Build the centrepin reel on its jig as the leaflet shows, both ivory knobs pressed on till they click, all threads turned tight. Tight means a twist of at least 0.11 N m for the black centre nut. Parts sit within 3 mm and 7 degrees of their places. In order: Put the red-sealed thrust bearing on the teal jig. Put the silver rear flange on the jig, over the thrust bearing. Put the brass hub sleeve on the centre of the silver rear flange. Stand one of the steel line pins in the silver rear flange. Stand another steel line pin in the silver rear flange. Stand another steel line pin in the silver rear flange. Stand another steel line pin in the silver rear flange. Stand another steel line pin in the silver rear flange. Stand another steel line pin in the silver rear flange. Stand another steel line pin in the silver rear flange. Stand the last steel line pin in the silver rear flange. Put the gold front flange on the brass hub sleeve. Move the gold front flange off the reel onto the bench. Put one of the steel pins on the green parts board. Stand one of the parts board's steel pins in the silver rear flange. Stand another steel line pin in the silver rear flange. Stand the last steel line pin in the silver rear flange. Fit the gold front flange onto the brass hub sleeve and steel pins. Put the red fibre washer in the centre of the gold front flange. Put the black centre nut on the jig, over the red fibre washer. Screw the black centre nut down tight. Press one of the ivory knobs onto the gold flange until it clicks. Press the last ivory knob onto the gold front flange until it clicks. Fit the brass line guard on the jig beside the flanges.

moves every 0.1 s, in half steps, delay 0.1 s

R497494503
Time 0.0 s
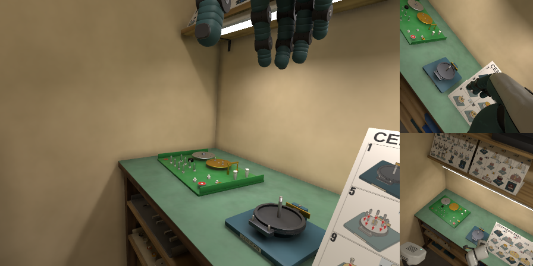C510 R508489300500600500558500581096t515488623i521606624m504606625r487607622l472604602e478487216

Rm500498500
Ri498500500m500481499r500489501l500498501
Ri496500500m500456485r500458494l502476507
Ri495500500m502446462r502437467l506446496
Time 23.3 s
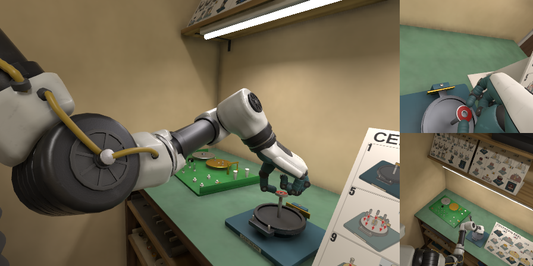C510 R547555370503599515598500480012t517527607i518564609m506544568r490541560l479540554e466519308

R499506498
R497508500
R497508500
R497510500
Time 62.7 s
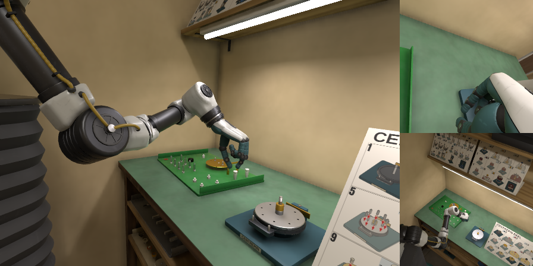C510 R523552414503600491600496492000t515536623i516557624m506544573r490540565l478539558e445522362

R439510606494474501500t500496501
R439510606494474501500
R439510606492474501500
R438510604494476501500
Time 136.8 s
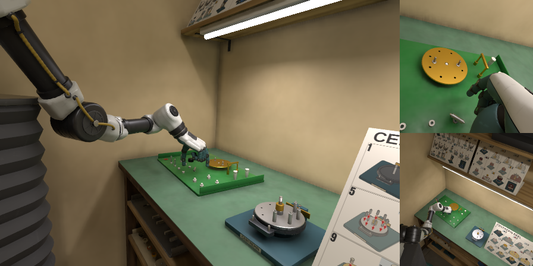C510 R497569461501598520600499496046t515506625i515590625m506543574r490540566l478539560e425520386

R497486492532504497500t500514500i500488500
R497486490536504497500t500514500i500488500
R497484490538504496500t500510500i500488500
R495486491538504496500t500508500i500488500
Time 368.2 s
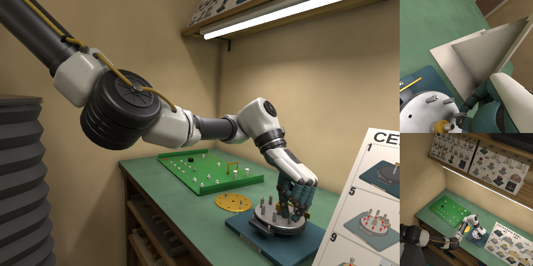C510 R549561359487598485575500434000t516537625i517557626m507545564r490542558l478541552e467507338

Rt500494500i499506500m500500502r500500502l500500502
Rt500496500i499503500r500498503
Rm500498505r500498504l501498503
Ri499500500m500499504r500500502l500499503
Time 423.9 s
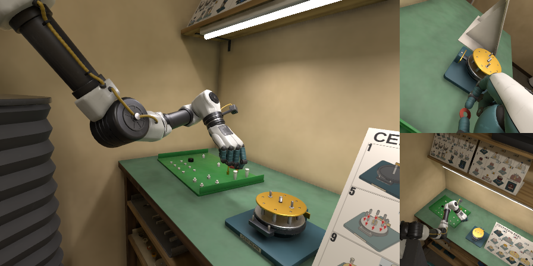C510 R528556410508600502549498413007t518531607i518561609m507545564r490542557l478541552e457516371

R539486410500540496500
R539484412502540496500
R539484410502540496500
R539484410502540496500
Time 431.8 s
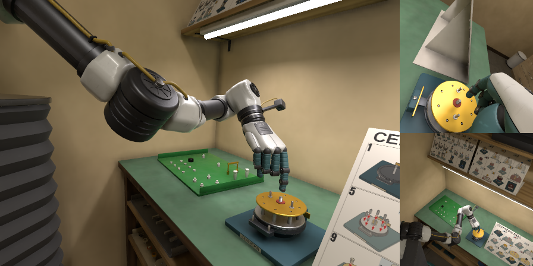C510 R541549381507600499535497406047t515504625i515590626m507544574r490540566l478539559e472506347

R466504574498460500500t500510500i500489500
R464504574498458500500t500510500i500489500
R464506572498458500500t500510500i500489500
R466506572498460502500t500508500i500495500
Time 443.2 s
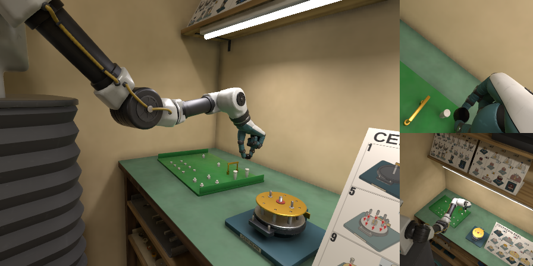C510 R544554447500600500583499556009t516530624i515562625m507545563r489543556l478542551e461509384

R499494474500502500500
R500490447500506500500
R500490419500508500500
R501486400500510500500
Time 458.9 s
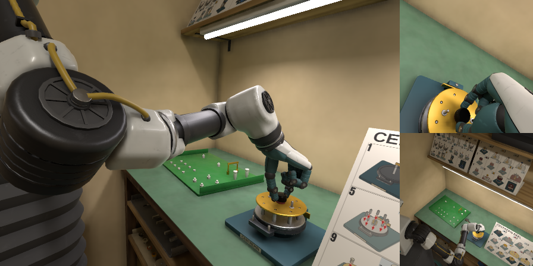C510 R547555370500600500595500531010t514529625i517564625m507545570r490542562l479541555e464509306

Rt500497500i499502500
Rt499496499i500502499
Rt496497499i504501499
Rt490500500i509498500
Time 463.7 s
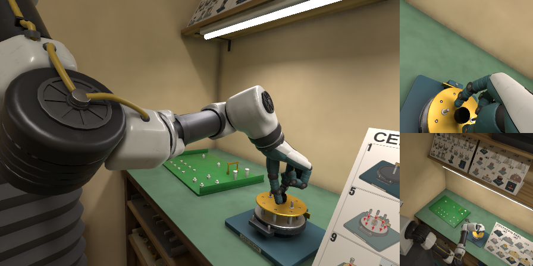C510 R547555370500600500595500531003t500533625i530559625m507545570r490542562l479541555e464509306

Rt509507500i495492498
Rt509506500i495493498
Rt509506499
Rt510506498i495493497
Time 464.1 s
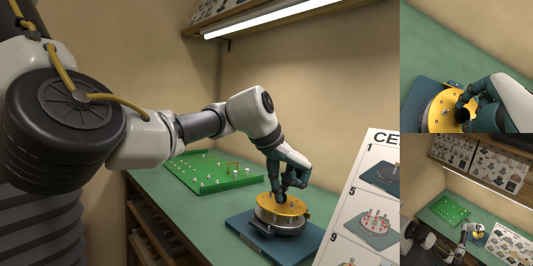C510 R547555370500600500595500531003t503534625i527559626m507545570r490542562l479541555e464509306

Rt510507498i494493497
Rt510507498i493492497
Rt510508497i494491496
Rt509509497i495490496
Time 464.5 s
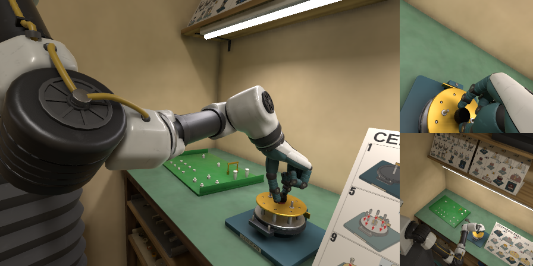C510 R547555370500600500595500532008t509530625i521562626m507545570r490542562l479541555e464509306

Rt508510497
Rt503500500i497499500
Rt501498500i499502500
Rt501496500i500503500
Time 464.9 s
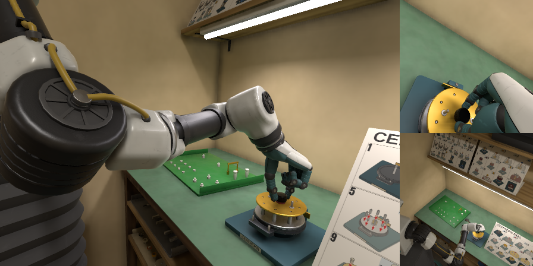C510 R547555370500600500595500531012t515528625i515565626m507545570r490542562l479541555e464509306

Rt498497500i503502499
Rt492500500i508499500
Rt487504500i512496500
Rt487507500i512493500
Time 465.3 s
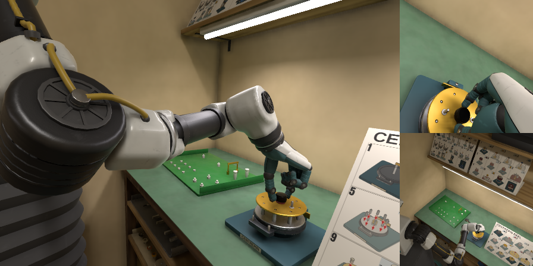C510 R547555370500600500595500531015t509526625i521566626m507545570r490542562l479541555e464509306

Rt493507499i506493499
Rt501509499i500492498
Rt507510499i495490498
Rt508509499i494490497
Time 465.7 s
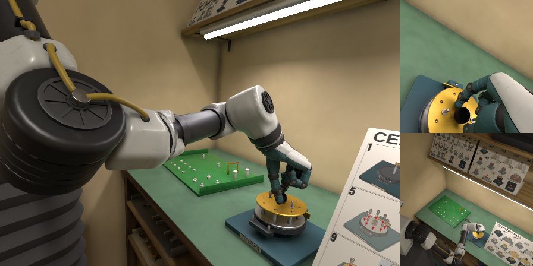C510 R547555370500600500595500531002t501535624i529558625m507545570r490542562l479541555e464509306

Rt509506500i495492498
Ri495493497
Rt510506499i495493497
Rt510506499i494493497
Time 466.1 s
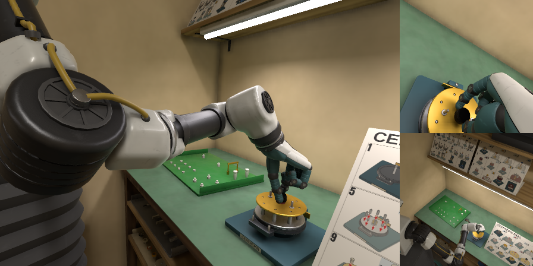C510 R547555370500600500595500531003t503534625i526559626m507545570r490542562l479541555e464509306

Rt511507498i494492497
Rt511508497i494491496
Rt510509497i495490496
Rt509510497
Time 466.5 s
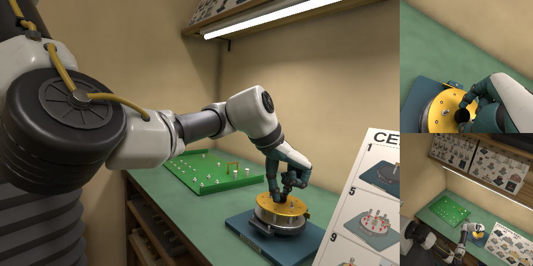C510 R547555370500600500595500531009t510530625i519563626m507545570r490542562l479541555e464509306

Ri499489497
Rt502499500i499500500
Rt500496500i499503500
Rt499496499i501503499
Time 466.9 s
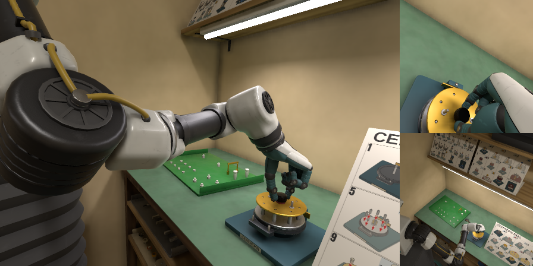C510 R547555370500600500595500531012t515528625i515565626m507545570r490542562l479541555e464509306

Rt494498499i506500499
Rt489502500i511497500
Rt487506500i513494500
Rt491508500i509493500
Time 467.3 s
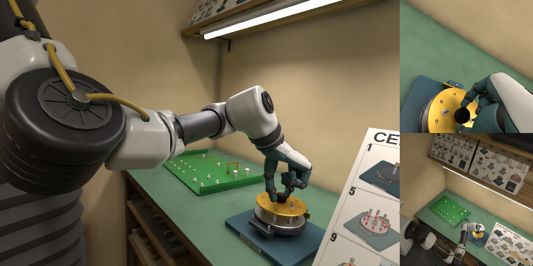C510 R547555370500600500595500531013t507527624i524565625m507545570r490542562l479541555e464509306

Rt498508500i502493499
Rt504509499i496491498
Rt508510499i494490497
Rt509506500i495492498
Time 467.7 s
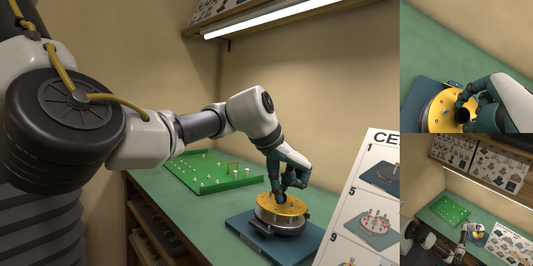C510 R547555370500600500595500531002t502535624i529558625m507545570r490542562l479541555e464509306

hold
Rt509506499i495493497
Rt509506498i494493497
Rt510507498i493493497
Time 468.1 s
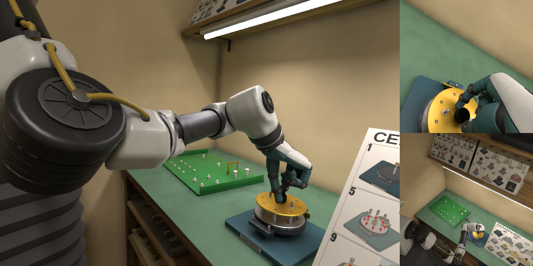C510 R547555370500600500595500531004t504533625i526560626m507545570r490542562l479541555e464509306

Rt511507498i494492497
Rt510509497i495491496
Rt509510497i496490497
Rt508511497
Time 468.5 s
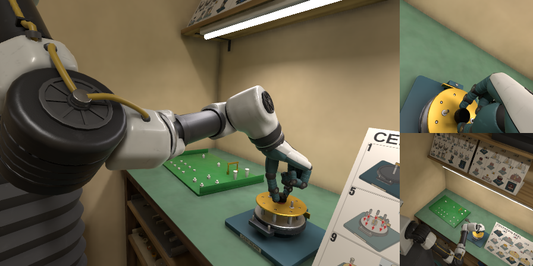C510 R547555370500600500595500531010t511530625i518563626m507545570r490542562l479541555e464509306

Rt503500500i498499500
Rt501497499i499502499
Rt500496499i500503499
Rt497497500i504501499
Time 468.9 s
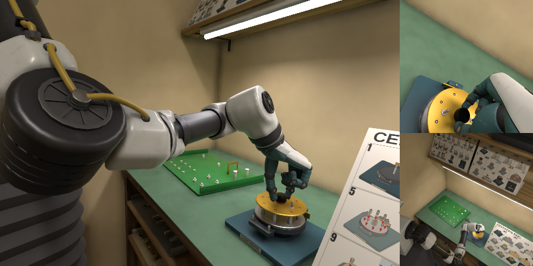C510 R547555370500600500595500531013t515527624i515566626m507545570r490542562l479541555e464509306

Rt491500500i509498500
Rt487505500i513495500
Rt488507500i511493500
Rt495508500i505493499
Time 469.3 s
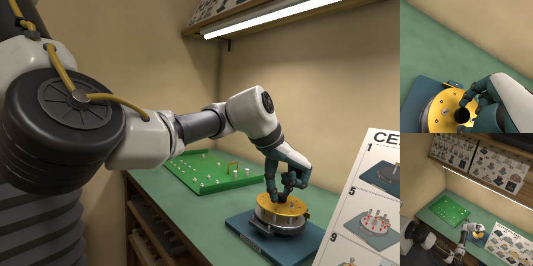C510 R547555370500600500595500531011t504528624i527564625m507545570r490542562l479541555e464509306

Rt502509500i498492499
Rt507510499i494490498
Rt509507500
hold
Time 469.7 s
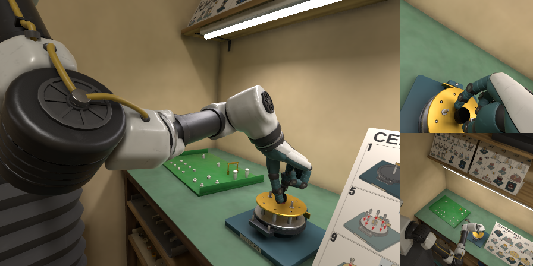C510 R547555370500600500595500531002t502535624i528558625m507545570r490542562l479541555e464509306

Rt509506499i495493497
Rt509506499i494493497
Rt510507498i494493497
Rt510507497i494492496
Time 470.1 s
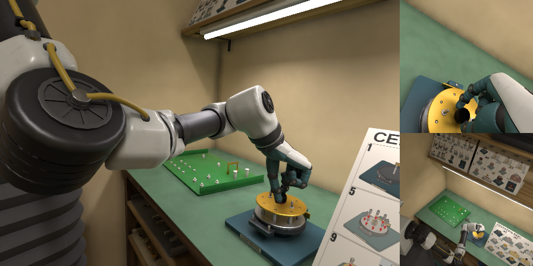C510 R547555370500600500595500532006t505532625i525560626m507545570r490542562l479541555e464509306

Rt510509497i494491496
Rt509509497
Rt508510497i497490497
Rt503501500i497499500
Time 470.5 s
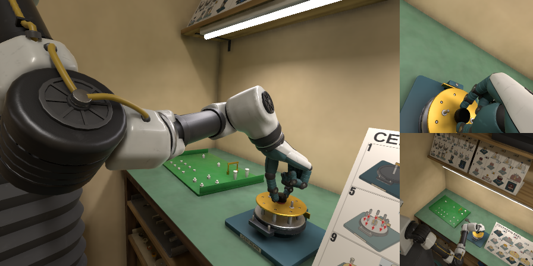C510 R547555370500600500595500531010t513529625i518563626m507545570r490542562l479541555e464509306

Rt501498500i498501500
Rt500496499i499503499
Rt499497499i502502499
Rt493499500i507500500
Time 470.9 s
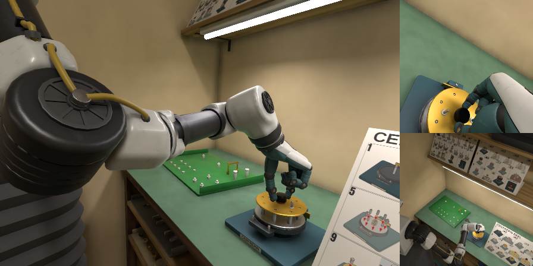C510 R547555370500600500595500531014t515526624i515567625m507545570r490542562l479541555e464509306

Rt488503500i512496500
Rt487507500i513493500
Rt492508500i507493500
Rt499508500i500493499
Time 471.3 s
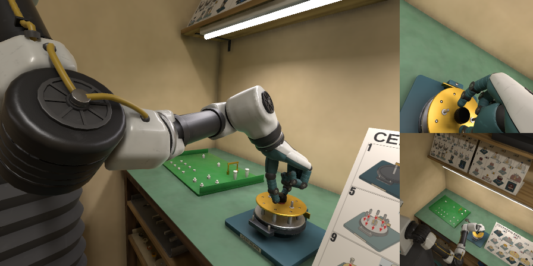C510 R547555370500600500595500531009t501530624i530562625m507545570r490542562l479541555e464509306

Rt506509500i495491498
Rt508510499i494490497
Rt509506500i495492498
Rt509506499
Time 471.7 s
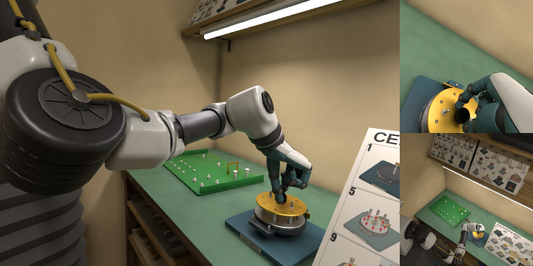C510 R547555370500600500595500531001t502535625i527558625m507545570r490542562l479541555e464509306

Rt510506499i496493497
Rt510506498i495492496
R497498501t511507498i494492496
Rt511507498i494492497
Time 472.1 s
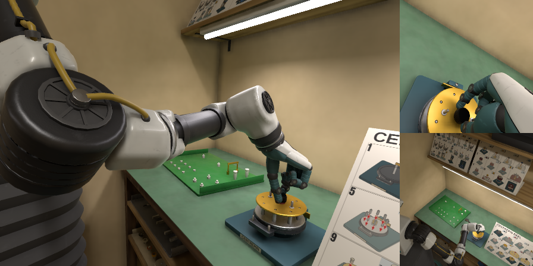C510 R547555370500600500595500531006t506532625i525561626m507545570r490542562l479541555e464509306

Rt510508498i494491497
Rt509509497i495490497
Rt508510497
Rt503499499i499499499
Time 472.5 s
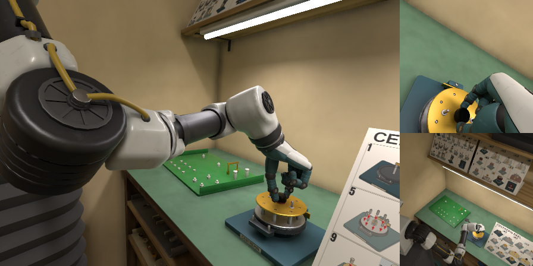C510 R547555370500600500595500531010t514529625i516564626m507545570r490542562l479541555e464509306

Rt501496499i500502499
Ri501502499
Rt495498500i504501499
Rt490501501i510498500
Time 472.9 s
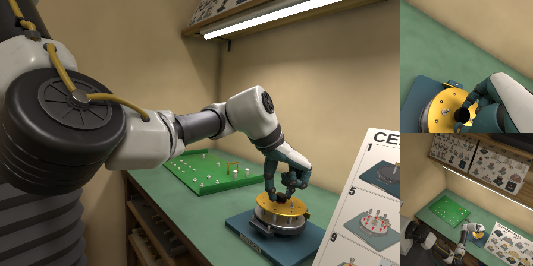C510 R547555370500600500595500531015t515526624i516567625m507545570r490542562l479541555e464509306

Rt486505500i513494500
Rt488507500i510493500
Rt496508500i503493500
Rt504509500i497491499
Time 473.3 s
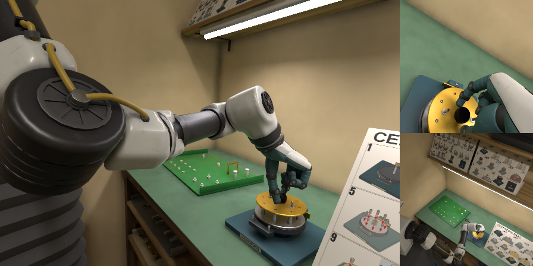C510 R547555370500600500595500531007t500531624i530561625m507545570r490542562l479541555e464509306

Rt508510499i494490497
Rt509506500i495492498
hold
Rt509506499i495493497
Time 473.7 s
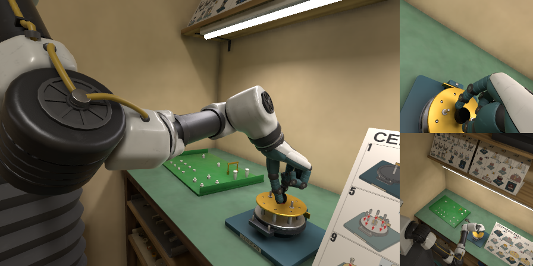C510 R547555370500600500595500531003t503534625i528559626m507545570r490542562l479541555e464509306

Rt509506498
Rt510507498i494492497
Rt510507498i494492497
Rt510508497i494491496
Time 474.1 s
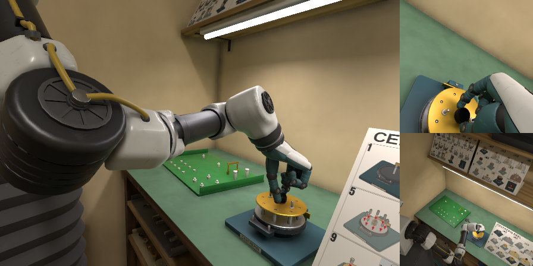C510 R547555370500600500595500532007t507531625i523562626m507545570r490542562l479541555e464509306

Rt509509497i495490496
Rt508510497
Rt503500500i497499500
Rt501497500i499501500
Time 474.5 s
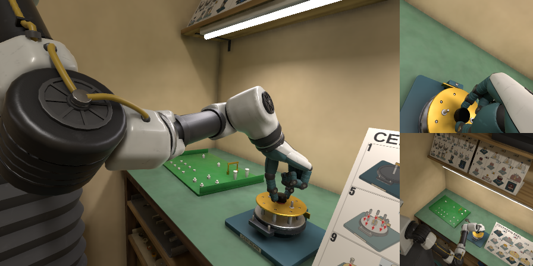C510 R547555370500600500595500531010t515529625i516564626m507545570r490542562l479541555e464509306

Rt500496499i499503499
Rt498497499i503501499
Rt492500500i508499500
Rt487504500i512496500
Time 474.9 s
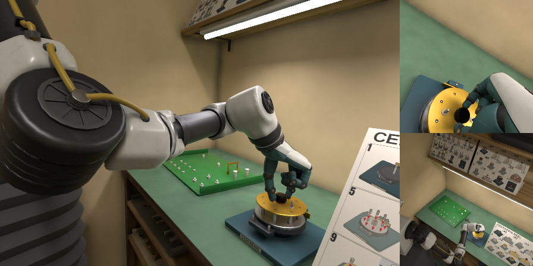C510 R547555370500600500595500531015t514525624i517567625m507545570r490542562l479541555e464509306

Rt487507500i512493500
Rt493507500i506493499
Rt501508500i500492499
Rt507510500i495490498
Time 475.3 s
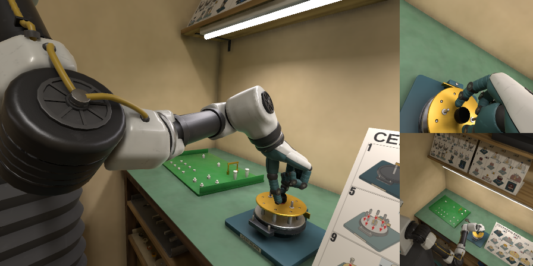C510 R547555370500600500595500531005t500532624i530560625m507545570r490542562l479541555e464509306

Rt508510499i494490497
Rt509506500i495492498
Rt509506499i495493497
Rt510506499i495493497
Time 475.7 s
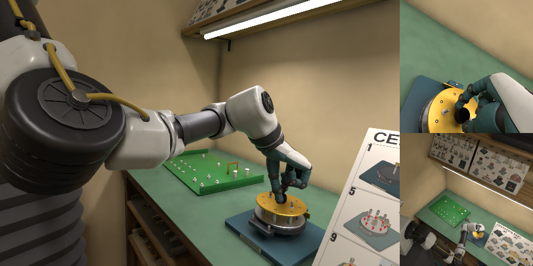C510 R547555370500600500595500531002t503534625i528559626m507545570r490542562l479541555e464509306

Rt510506498i494493496
Rt510507498i494492497
Rt510508497i494491496
Rt510509497i495490497
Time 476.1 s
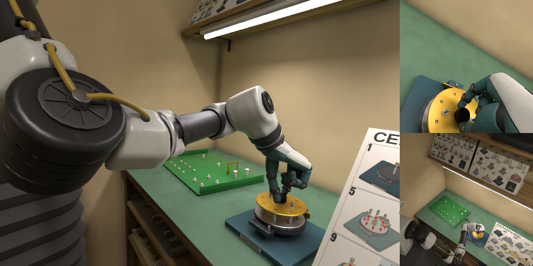C510 R547555370500600500595500532008t508531625i522562626m507545570r490542562l479541555e464509306

Ri496489497
Rt507510497i498489497
Rt502498499i498500499
Rt501495500i500503499
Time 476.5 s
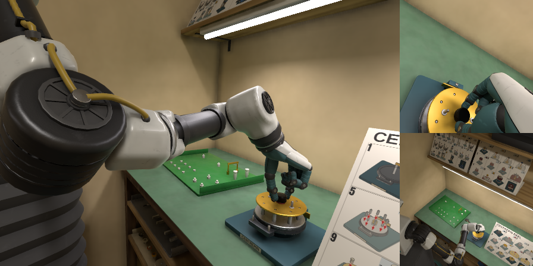C510 R547555370500600500595500531010t515529625i515564626m507545570r490542562l479541555e464509306

Rt499496500i501502499
Rt494498500i506500500
Rt489502500i511497500
Rt486506500i512494500
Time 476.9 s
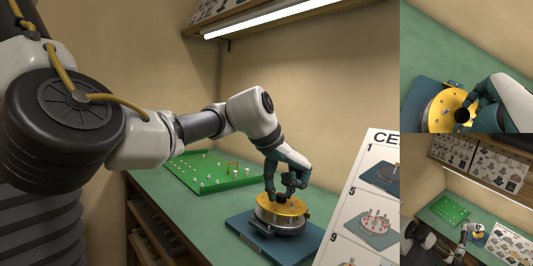C510 R547555370500600500595500531015t511525624i520567625m507545570r490542562l479541555e464509306

R499498502t490508500i508493500
Rt498508500i502492499
Rt505510499i497491498
Rt508510499i494490497
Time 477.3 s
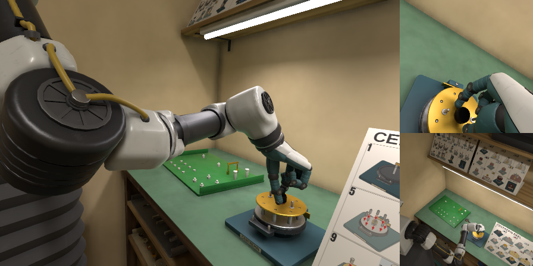C510 R547555370500600500595500531003t501534625i529559625m507545570r490542562l479541555e464510306

Rt509506500i495492498
hold
Rt509506499i495493497
Rt509506498i494493497
